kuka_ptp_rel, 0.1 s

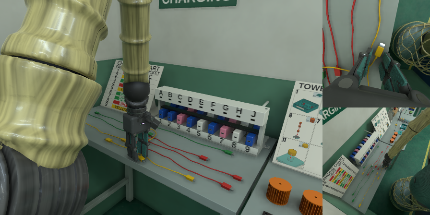R joints 152 -1 17 134 -19 -20 143, 516 -99 21, 0 0 -100, -94 34 0, 30. Torso joints 500. Base. Camera -48 -472 435, 84 42 -34, 46 -89 2

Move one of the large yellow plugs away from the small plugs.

PTP_REL {A1 0.16, A2 0.06, A3 0.02, A4 0.07, A5 0.03, A6 -0.10, A7 -0.03}
GRIP(30.2)
